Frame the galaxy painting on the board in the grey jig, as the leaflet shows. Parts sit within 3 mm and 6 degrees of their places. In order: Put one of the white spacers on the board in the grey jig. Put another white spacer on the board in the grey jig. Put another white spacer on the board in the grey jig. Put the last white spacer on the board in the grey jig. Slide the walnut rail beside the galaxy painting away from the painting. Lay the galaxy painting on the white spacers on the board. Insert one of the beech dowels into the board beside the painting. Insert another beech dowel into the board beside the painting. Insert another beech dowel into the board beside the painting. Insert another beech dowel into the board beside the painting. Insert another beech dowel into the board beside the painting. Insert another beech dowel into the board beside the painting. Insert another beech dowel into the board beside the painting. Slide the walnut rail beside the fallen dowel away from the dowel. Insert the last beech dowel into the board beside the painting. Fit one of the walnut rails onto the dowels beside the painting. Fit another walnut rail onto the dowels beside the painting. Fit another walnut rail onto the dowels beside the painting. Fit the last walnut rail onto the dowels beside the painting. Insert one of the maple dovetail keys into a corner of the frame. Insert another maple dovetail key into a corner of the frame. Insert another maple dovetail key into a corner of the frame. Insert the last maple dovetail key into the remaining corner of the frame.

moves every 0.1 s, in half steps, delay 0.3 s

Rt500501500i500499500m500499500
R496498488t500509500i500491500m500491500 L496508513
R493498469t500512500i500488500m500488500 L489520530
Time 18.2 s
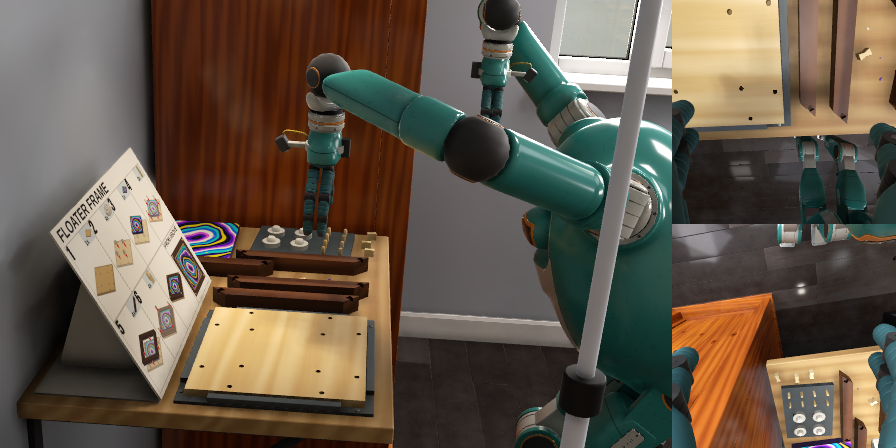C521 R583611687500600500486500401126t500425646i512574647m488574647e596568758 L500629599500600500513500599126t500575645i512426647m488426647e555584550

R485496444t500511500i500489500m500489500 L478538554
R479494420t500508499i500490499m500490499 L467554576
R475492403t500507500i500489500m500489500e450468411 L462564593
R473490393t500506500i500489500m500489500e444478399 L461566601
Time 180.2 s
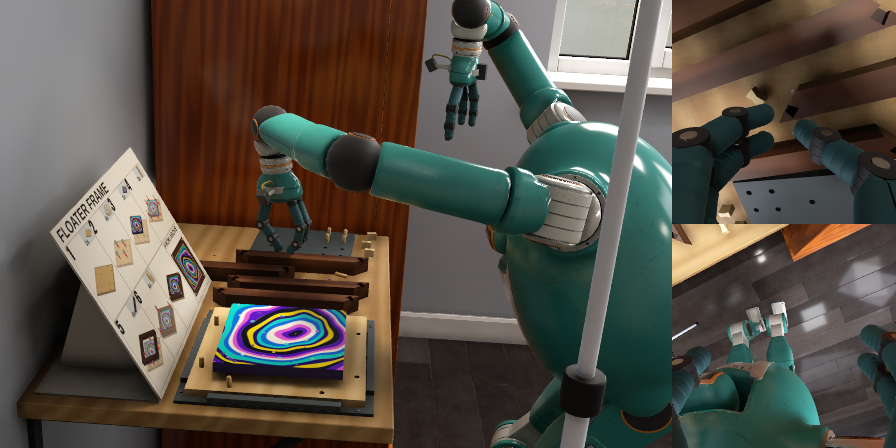C521 R569612690500600500540500592112t500435645i512564647m488565646e595573756 L484661641513599493412515544014t500516646i512485647m488485647e513600579

L533500572507576503500
L535500571507576503500
L538502577509576503500
L541504583508574501500
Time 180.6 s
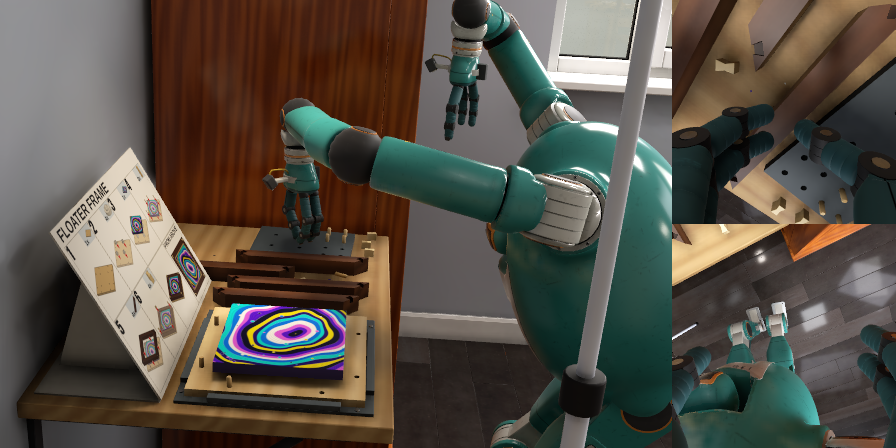C521 R569612690500600500540500592112t500435645i512564647m488565646e595573756 L490662654506599492443510581014t500516646i512485647m488485647e514601590

L542510589508572501500
L542516589508566499500
L533528566506550499500
L518534540504530499500
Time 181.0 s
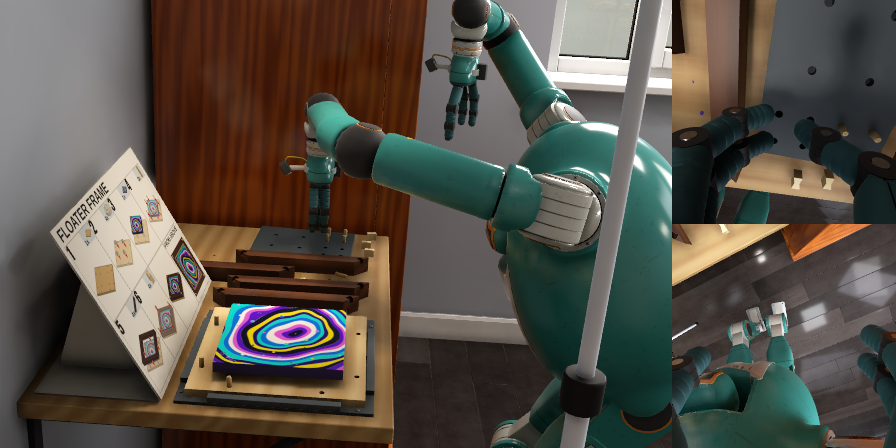C521 R569612690500600500540500592112t500435645i512564647m488565646e595573756 L499662673500600496502504600014t500516646i512484647m488485647e516602602

L507522517502514500500
hold
L500500500
hold
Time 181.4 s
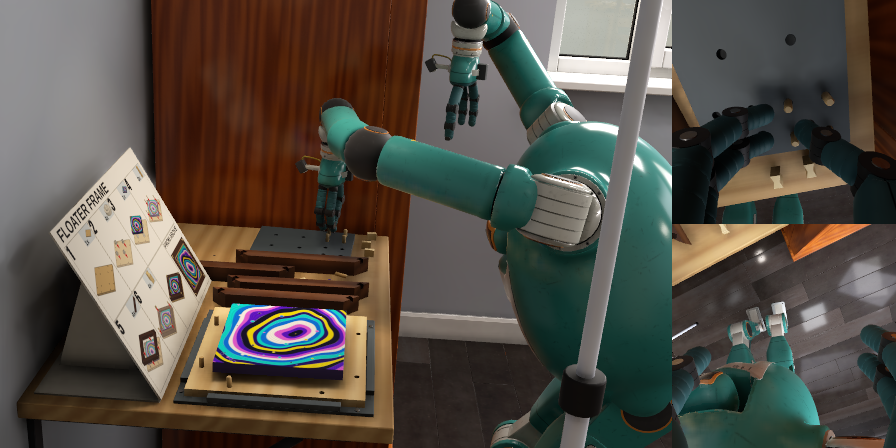C521 R569612690500600500540500592112t500435645i512564647m488565646e595573756 L504667686500600499533501594014t500517646i512485647m488485647e520606613

L500504498
L500514500
L500524500
L500530500
L500528500
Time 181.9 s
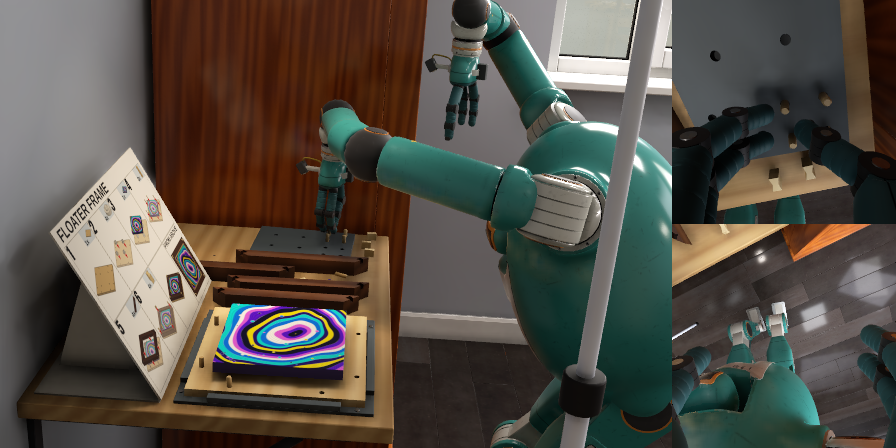C521 R569612690500600500540500592112t500435645i512564647m488565646e595573756 L504668686500600500535500594014t500517646i512485647m488485647e520607614

hold
L500504500
hold
hold
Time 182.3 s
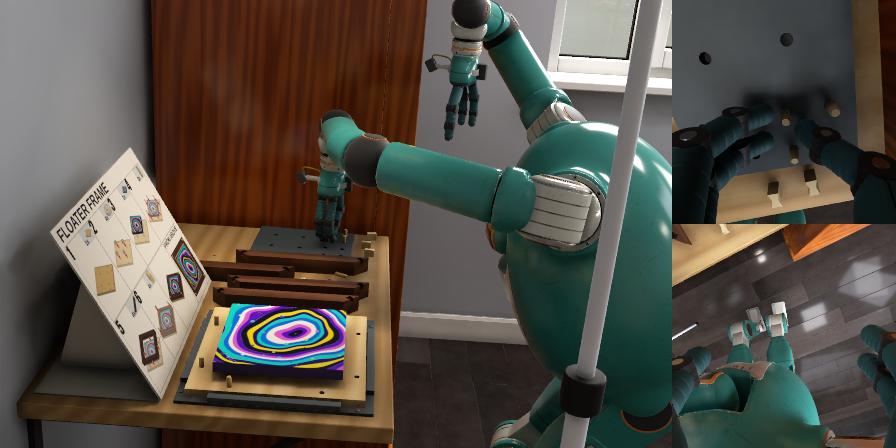C521 R569612690500600500540500592112t500435645i512564647m488565646e595573756 L504674686500600500534501594014t500517646i512485647m488485647e520610614

Lt500494500i500506500m500505500
hold
Lt500494500i500506500m500505500
Lt500494500i500506500m500505500
Lt500494500i500506500m500505500
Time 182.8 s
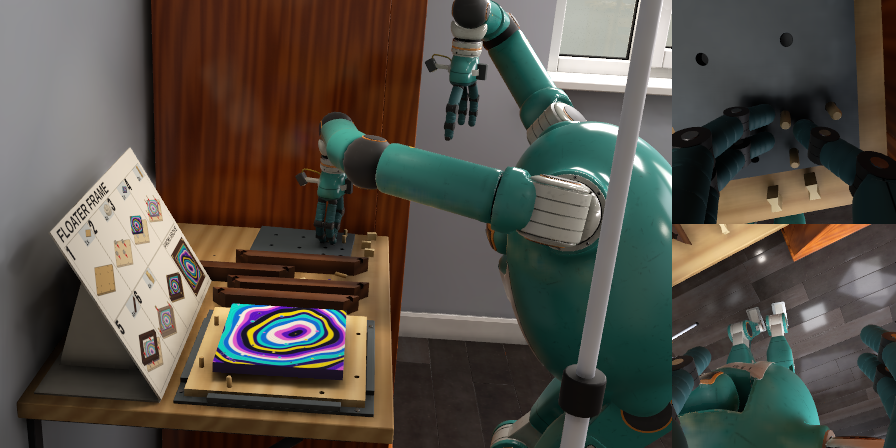C521 R569612690500600500540500592112t500435645i512564647m488565646e595573756 L504674686500600500534500594010t500514646i512487647m488487647e520610614

Lt500499500i500502500m500505500
Lt500497498i500504498m500501499
Lt500494496i500506496m500502498
Lt500491496i500508496m500503498
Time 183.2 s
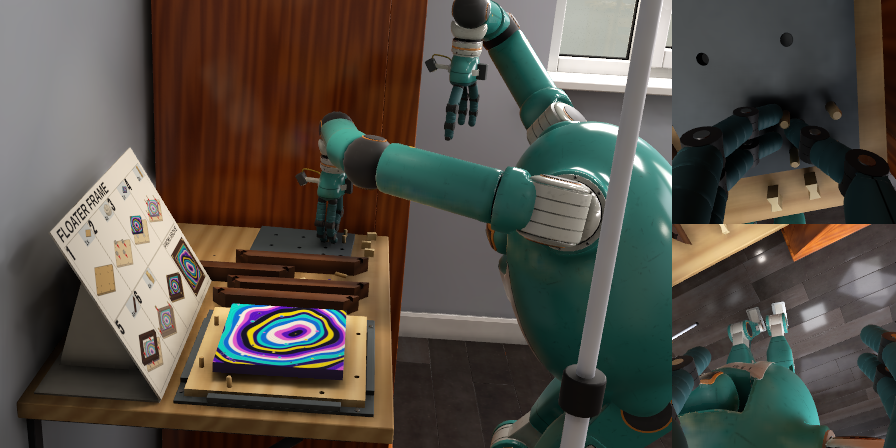C521 R569612690500600500540500592112t500435645i512564647m488565646e595573756 L504674686500600500534500594001t500509646i512491648m488492647e520610614

hold
L500496500t500494497
L500490500t500496498m500501500
L500482500500498500500t500498499i500506498m500499500
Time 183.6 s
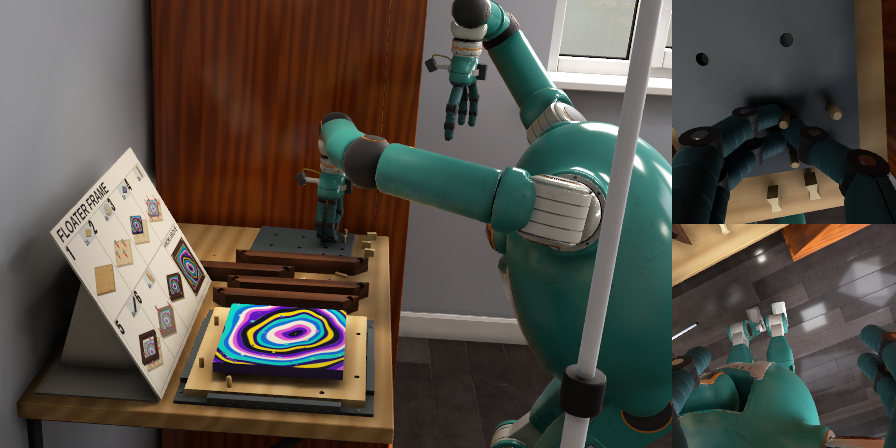C521 R569612690500600500540500592112t500435645i512564647m488565646e595573756 L504674686500600500534500594000t500507645i512491647m488495645e520610614

L500476498500496500500t500498500m500498501
L493470483500488500500
L483466454500476500500i500505498
L468468424500460500500t500497498e474470423
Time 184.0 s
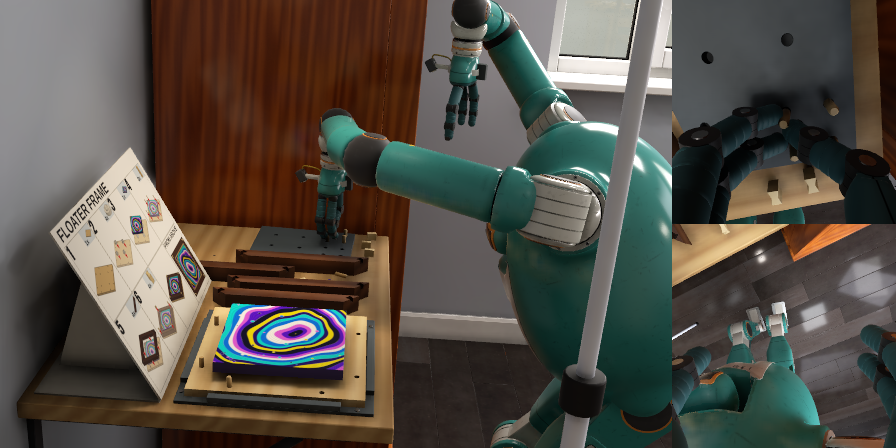C521 R569612690500600500540500592112t500435645i512564647m488565646e595573756 L504672686500600500534500594000t500507645i512491647m488496645e520609614

L461478403500444500500e471474407
L457488393500432498500e476482396
L459498393500426498500
L460498397500422498500
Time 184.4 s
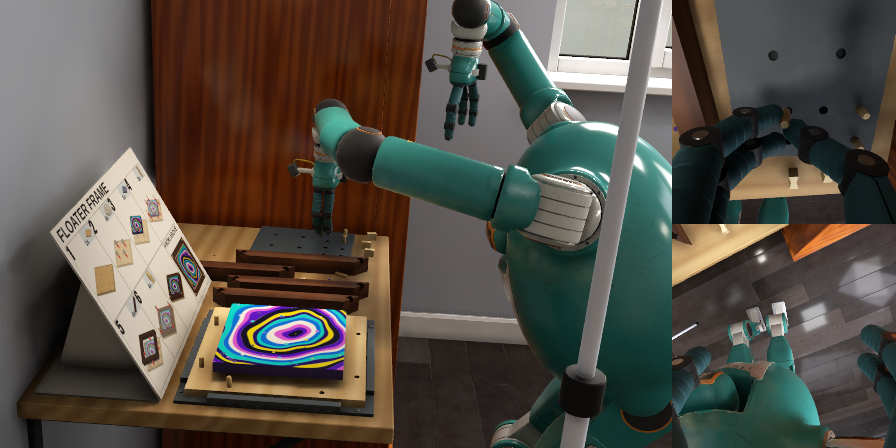C521 R569612690500600500540500592112t500435645i512564647m488565646e595573756 L501666677499600500517500599000t500508646i512491647m488494646e517604604

L460500401500422500500
L461500405500422500500
L463502407498422498500
L463500405498422498500
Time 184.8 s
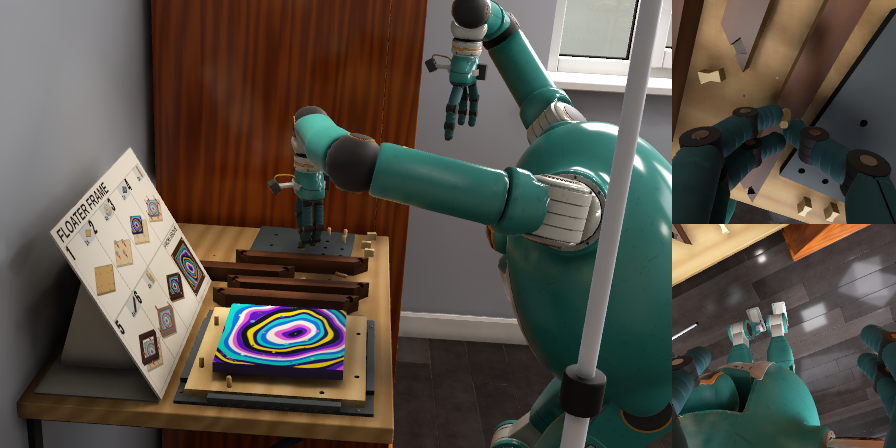C521 R569612690500600500540500592112t500435645i512564647m488565646e595573756 L491664651500600500457500590000t500508645i512491647m488494646e513602583

L460500401500422500500
L460500397500422500500e517490427
L459502395498424500500e520490432
L457504395498432500500e521494438
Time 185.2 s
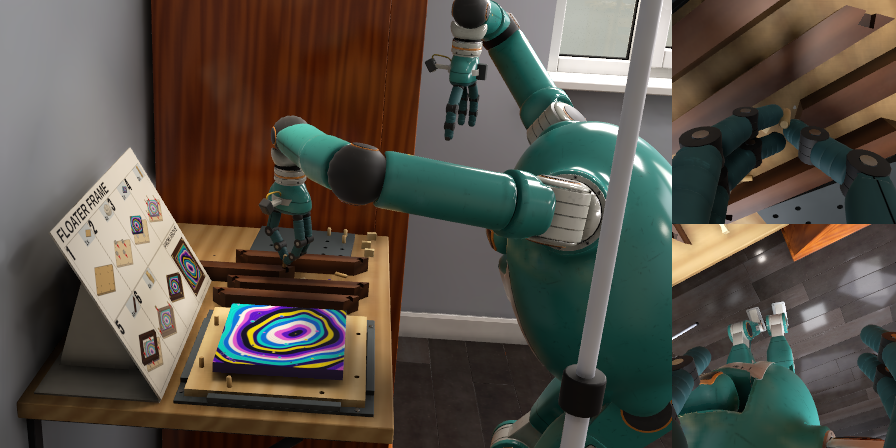C521 R569612690500600500540500592112t500435645i512564647m488565646e595573756 L483664631500600500414500552000t500508645i512491647m488494646e514600565

L460510401500442500500
L467516418500456500500
L479526445500474500500
L487522472500486500500
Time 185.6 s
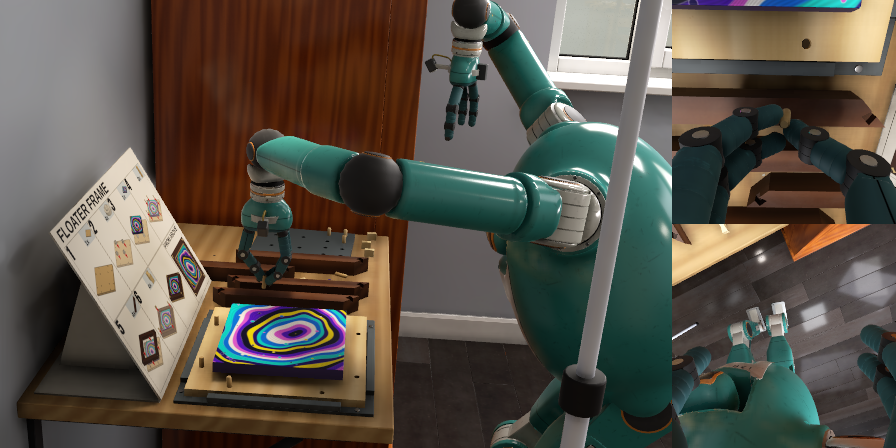C521 R569612690500600500540500592112t500435645i512564647m488565646e595573756 L475665608500600500400500500000t500508645i512491647m488494646e518599550

hold
hold
hold
hold
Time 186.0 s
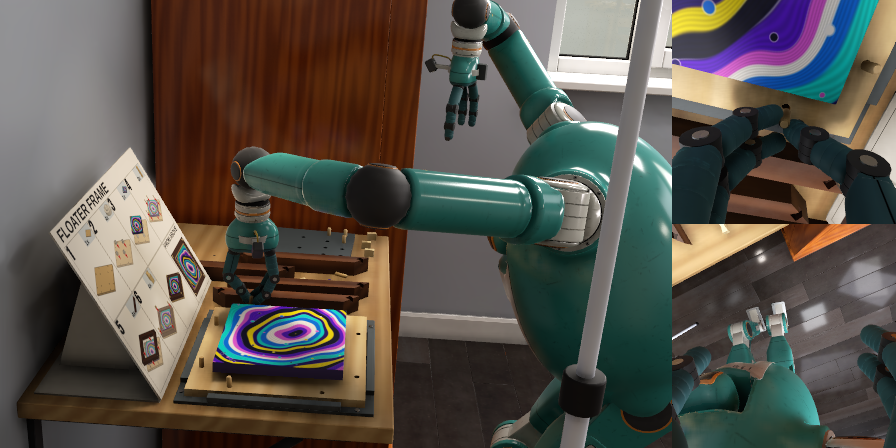C521 R569612690500600500540500592112t500435645i512564647m488565646e595573756 L471669597500600500402501482000t500508645i512491647m488494646e521601543

L498502502495500491500
L496504503491500483500
L497506505494500487500
hold
L502504498
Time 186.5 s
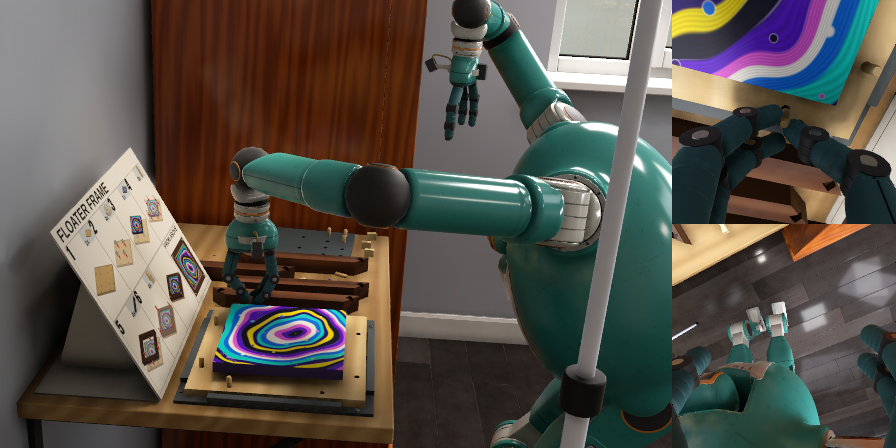C521 R569612690500600500540500592112t500435645i512564647m488565646e595573756 L471669597503600499402503482000t500508645i512491647m488494646e520601545

L502506498
L500508500
L500508500
L500504500
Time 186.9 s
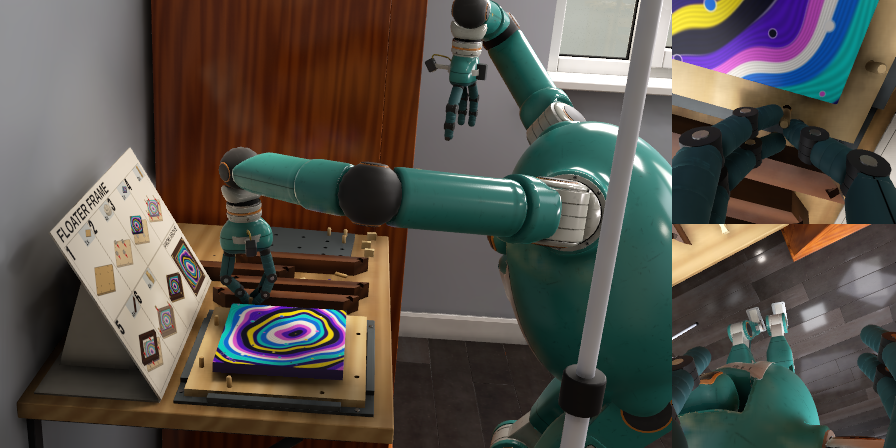C521 R569612690500600500540500592112t500435645i512564647m488565646e595573756 L471670598509600496402508482000t500508645i512491647m488494646e518602548

hold
Lt500498500i500506498
hold
Li500504499
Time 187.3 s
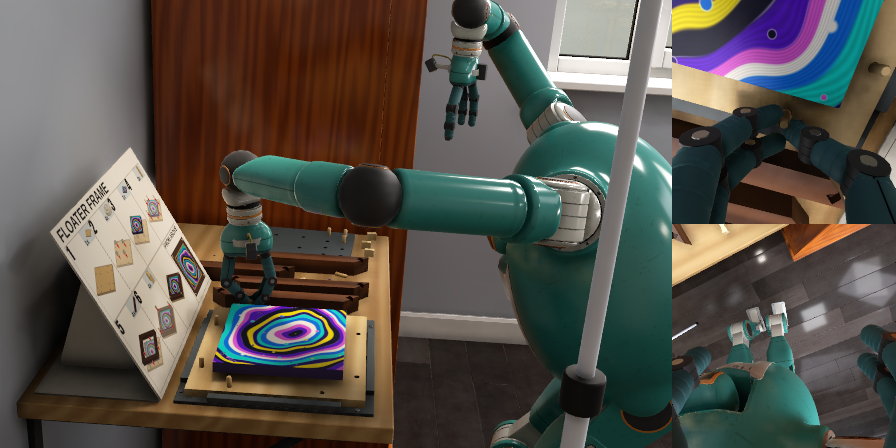C521 R569612690500600500540500592112t500435645i512564647m488565646e595573756 L471671598509600496402508482000t500508645i512491647m488494646e518603548

Lt500499500i500501500
Lt500500499i500499500m500499500
Lt500502499i500498500m500497500
Lt500504499i500496499m500496500
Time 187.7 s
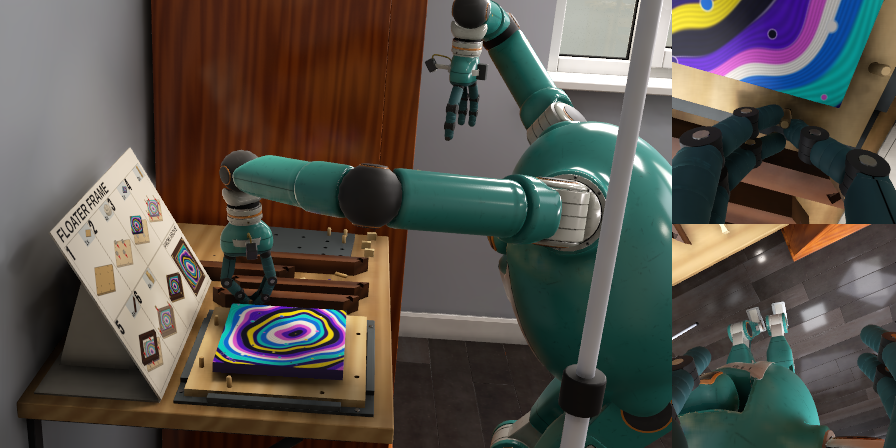C521 R569612690500600500540500592112t500435645i512564647m488565646e595573756 L471671598509600496402508482000t500509646i512491647m488494646e518603548

Lt500505500i500496500m500495500
Lt500506500i500495499m500494500
Li500497500m500495501
Lm500496501
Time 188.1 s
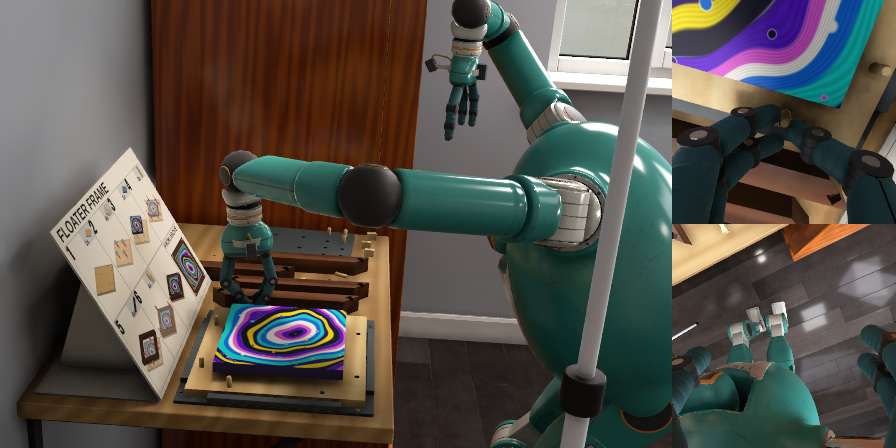C521 R569612690500600500540500592112t500435645i512564647m488565646e595573756 L471671598509600496402508482002t500510645i512489647m488492646e518603548

hold
L500498500
L500492500
L498484500500500498500
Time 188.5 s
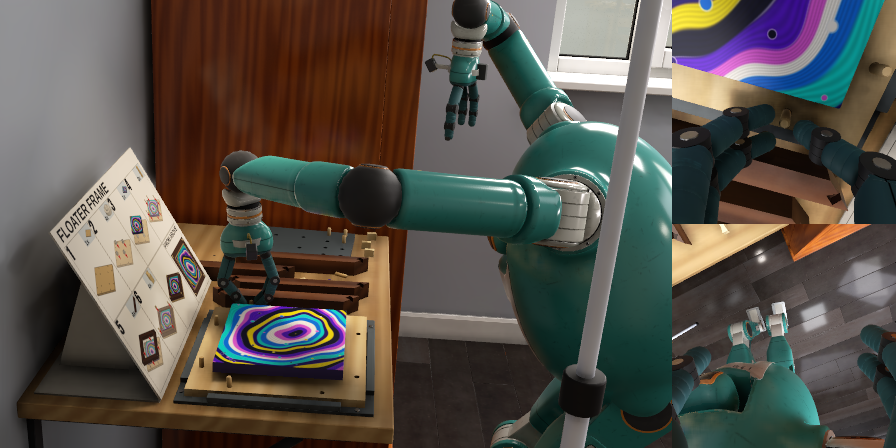C521 R569612690500600500540500592112t500435645i512564647m488565646e595573756 L471671598509600496402508482013t500516645i512485647m488487646e518603548

L494480501502502490500
L488480500507504479500
L482490501508504474500
L478498501508504474500
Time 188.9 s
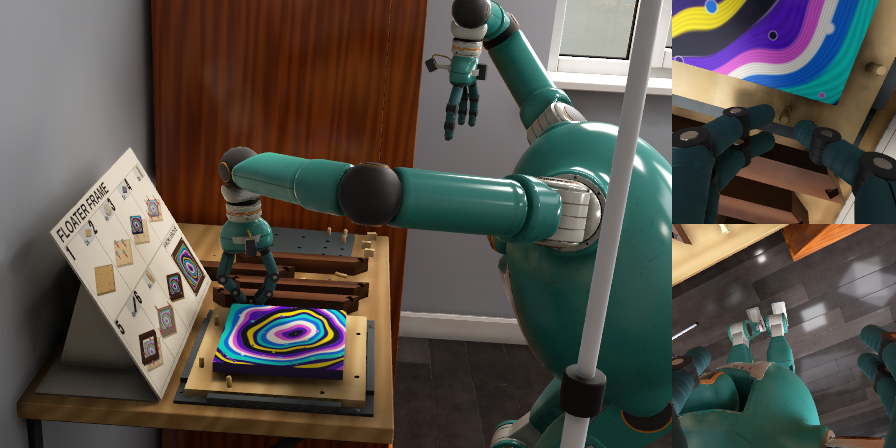C521 R569612690500600500540500592112t500435645i512564647m488565646e595573756 L471670598509600496402508482013t500516645i512485647m488486647e518602548

L480502503508504474500
L484504502506504477500
L492508501504502485500
L498510500
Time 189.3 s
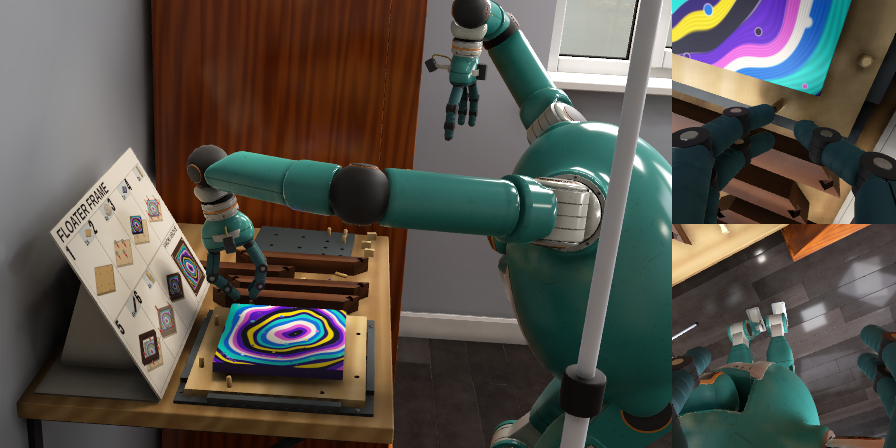C521 R569612690500600500540500592112t500435645i512564647m488565646e595573756 L467667598528596502405528486013t500516645i512485647m488486647e515605557

L498510498
L498510498
L498516498
L496518499
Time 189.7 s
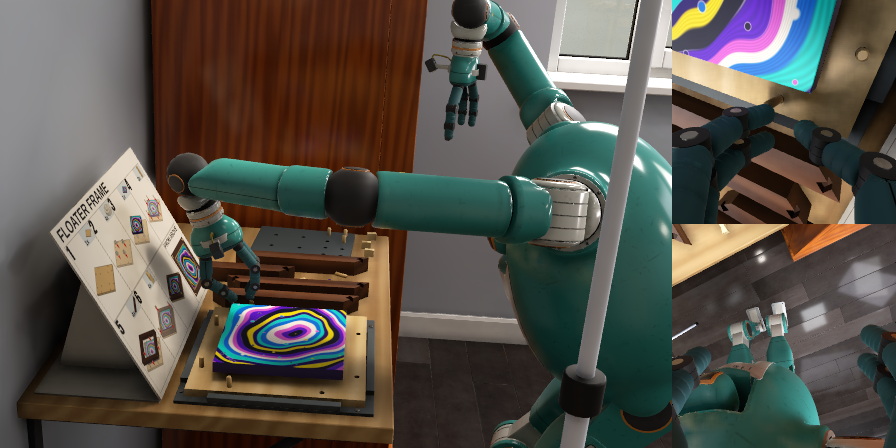C521 R569612690500600500540500592112t500435645i512564647m488565646e595573756 L466668599537593505408538488014t500516645i512485647m488486647e512610566

L498520498i500502500
L500522498
L502524498i500504500
L504524499i500506500
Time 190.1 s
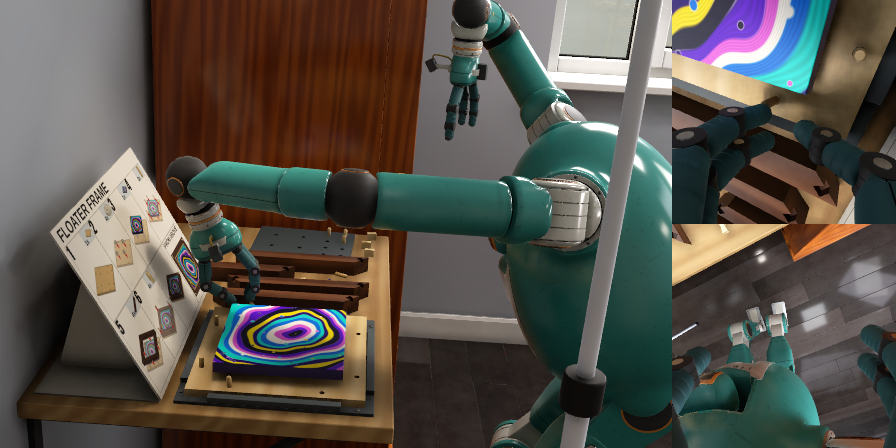C521 R569612690500600500540500592112t500435645i512564647m488565646e595573756 L465670599537593505408538488015t500516645i512482647m488486647e512611567

L506524499i500506500
L506526497
L499526496i500505501
L491528495
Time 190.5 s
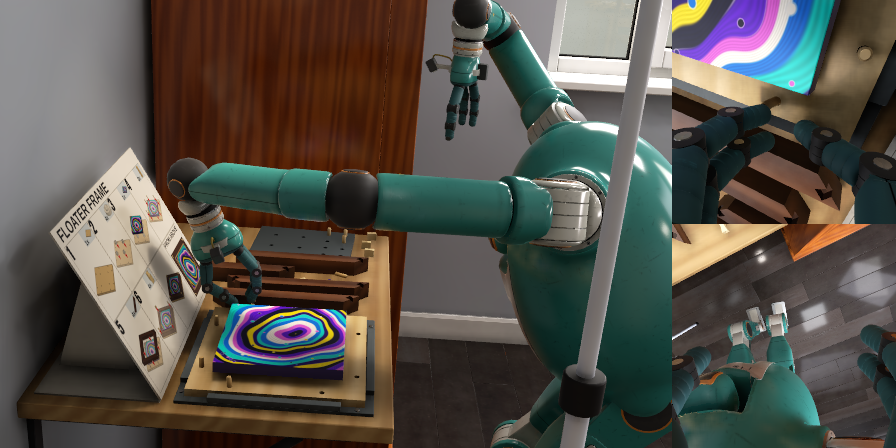C521 R569612690500600500540500592112t500435645i512564647m488565646e595573756 L466671599538593504408538488014t500516645i512483646m488486647e512612567

L485528494
L485526494i500506502
L493526497
L504526497i500511500
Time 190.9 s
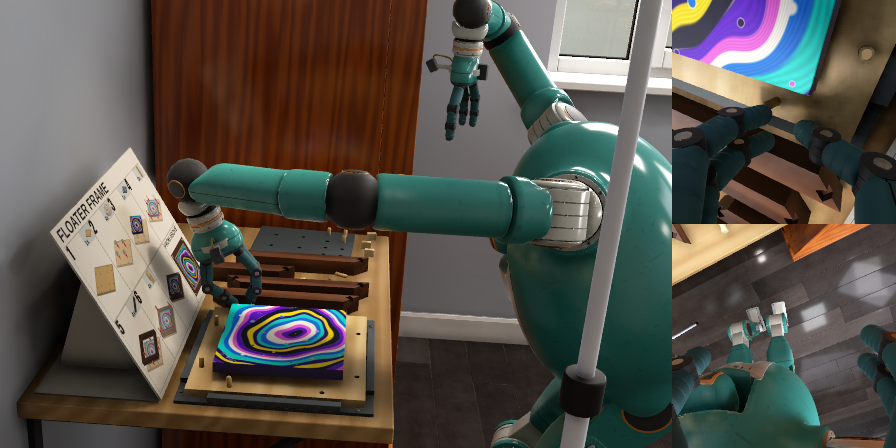C521 R569612690500600500540500592112t500435645i512564647m488565646e595573756 L466671599538592504408538488015t500516645i512482646m488486647e512612568

L506526497i500512500
Li500511500
Li500510500
hold
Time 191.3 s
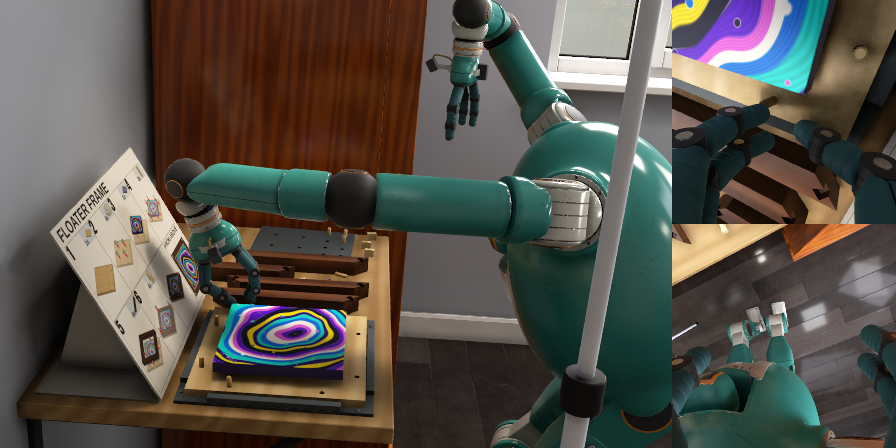C521 R569612690500600500540500592112t500435645i512564647m488565646e595573756 L466671599538592504409539488015t500516645i512482647m488486647e512612569

L495528497m500499500
L495520497i500509499
L497512496
L497504496
L497496496
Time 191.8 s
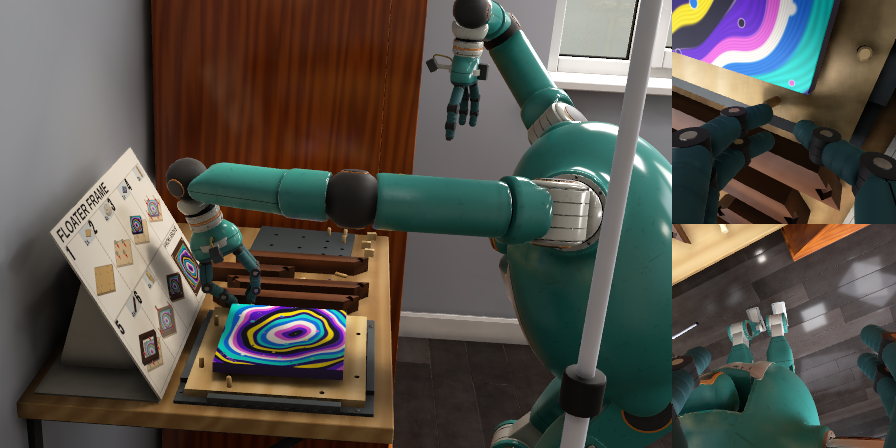C521 R569612690500600500540500592112t500435645i512564647m488565646e595573756 L466670599538592504409539488014t500516645i512484647m488486647e512612569

L498484498i500508498
L501474504i500503499
L514466524501502504500i500495500
L528468548501502506500i500493501
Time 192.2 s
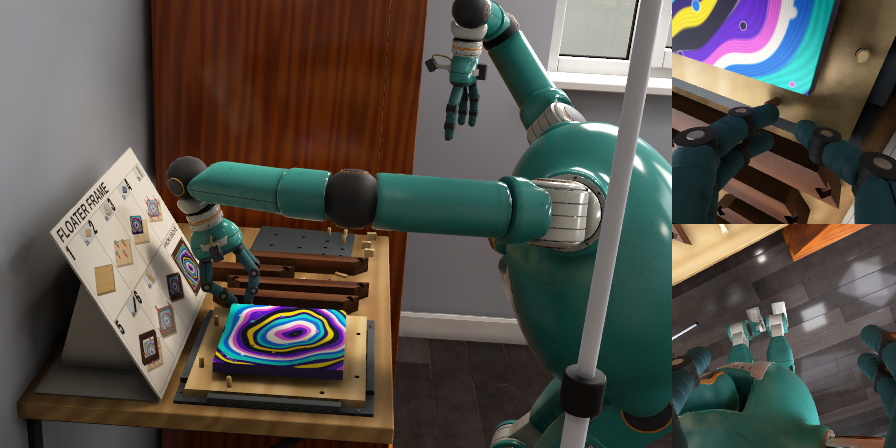C521 R569612690500600500540500592112t500435645i512564647m488565646e595573756 L466670599538592504408538488012t500516645i512488647m488485647e512611567

L540476577499504508500
L551486595499506508500i500496500
L557494606500506510500e501474522
L559498608500506514500e500476528
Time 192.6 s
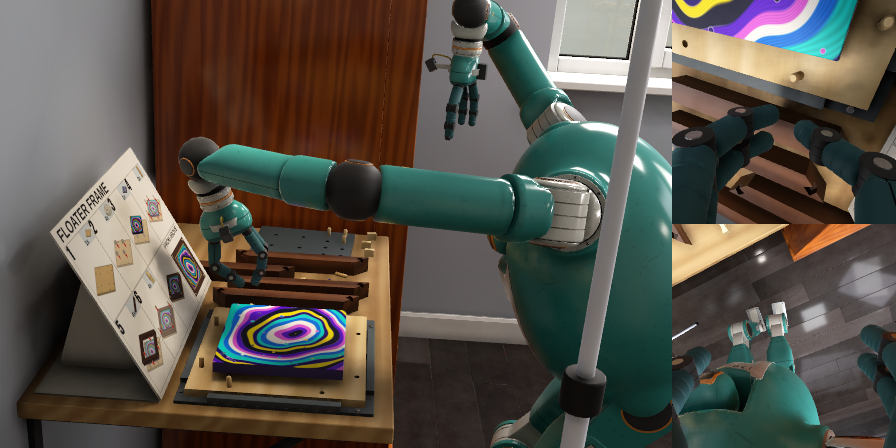C521 R569612690500600500540500592112t500435645i512564647m488565646e595573756 L469663606534594504407535489013t500516645i512487647m488485647e513607565

L561500608500508514500
L559500608500510514500
L557500608500510516500
L559502608500508516500
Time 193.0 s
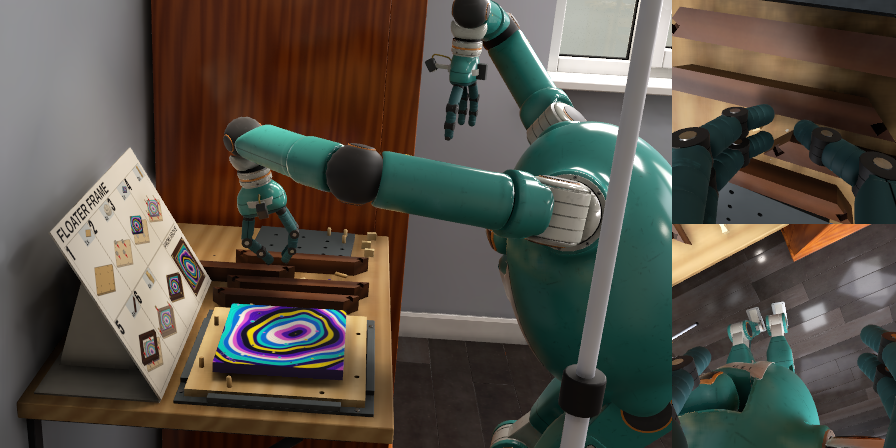C521 R569612690500600500540500592112t500435645i512564647m488565646e595573756 L480661626527596502404527493014t500516645i512485647m488485647e513602569

L559500606500508514500
L559500606502508514500
L559502608502508514500
L557506606502508514500
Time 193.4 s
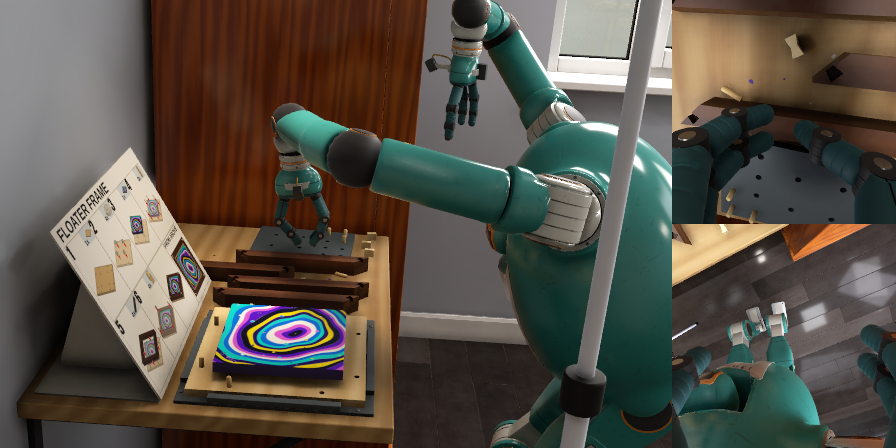C521 R569612690500600500540500592112t500435645i512564647m488565646e595573756 L493662652514599499401514500014t500516645i512484647m488485647e513599582

L554512601502506512500
L550518589501506508500
L536528565501504506500
L520532537
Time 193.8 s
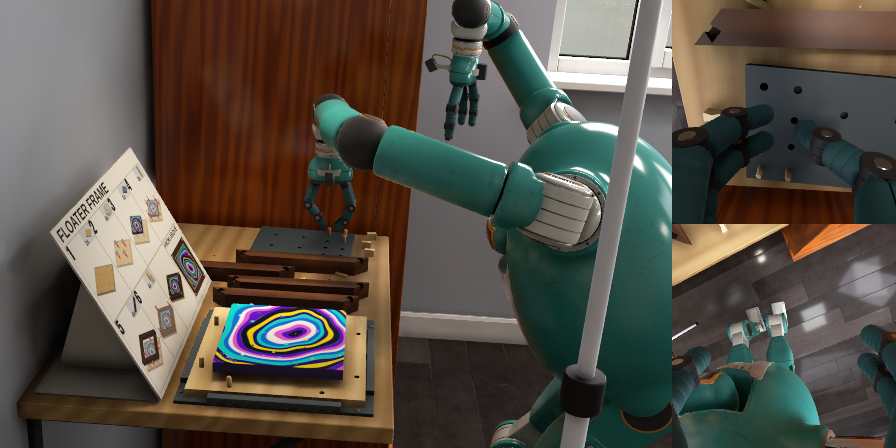C521 R569612690500600500540500592112t500435645i512564647m488565646e595573756 L505662675504600500400504507014t500516645i512484647m488485647e517598600

L506522515
hold
hold
hold
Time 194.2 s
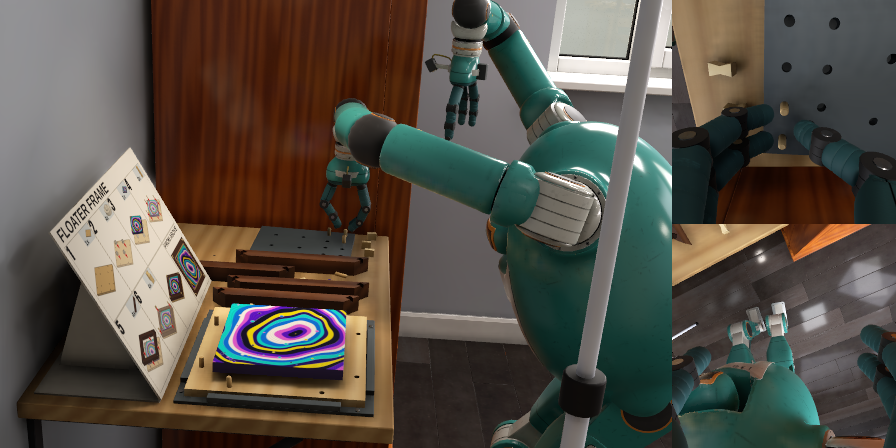C521 R569612690500600500540500592112t500435645i512564647m488565646e595573756 L512668688500600499400500509014t500516645i512484647m488485647e522601614

L500512500
L498526500
L500530500
L500526500
L500516500
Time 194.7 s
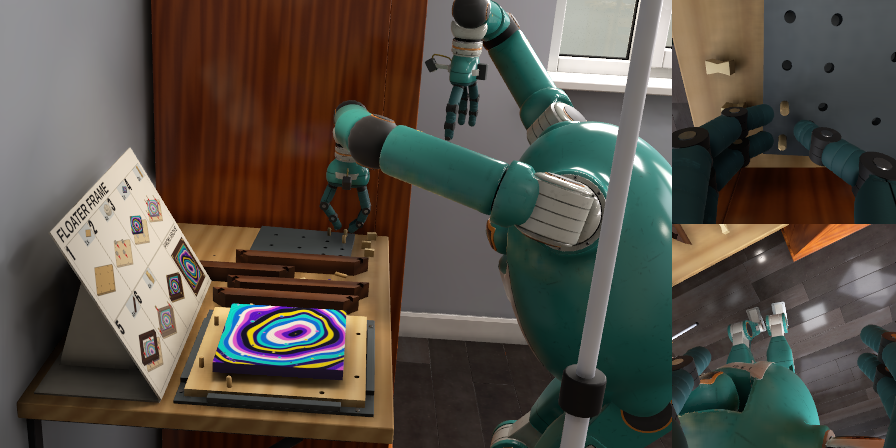C521 R569612690500600500540500592112t500435645i512564647m488565646e595573756 L512669688500600500400500509014t500516645i512484647m488485647e522602615

hold
hold
hold
Lt500496501i500505500m500505500
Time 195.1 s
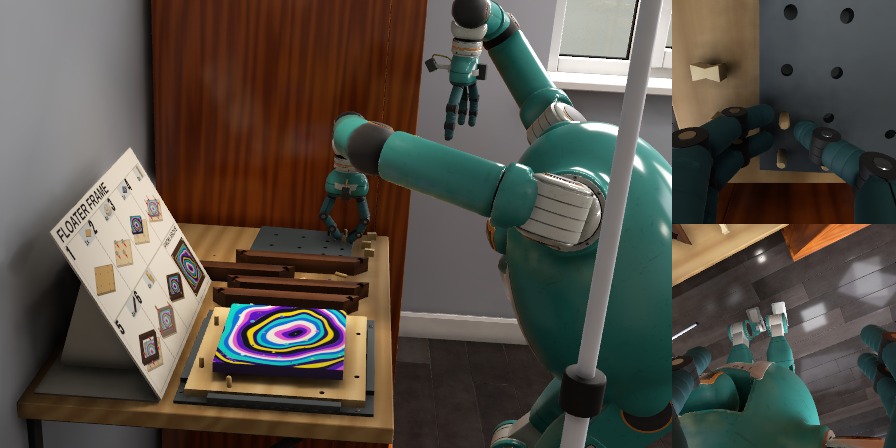C521 R569612690500600500540500592112t500435645i512564647m488565646e595573756 L512674688500600500400500509014t500516645i512484647m488485647e521605615

hold
Lt500496500i500505500m500505500
Lt500495500i500505500m500506500
Lt500494500i500505500m500505500
Li500505500m500506500
L500498500t500499499i500502499m500501499
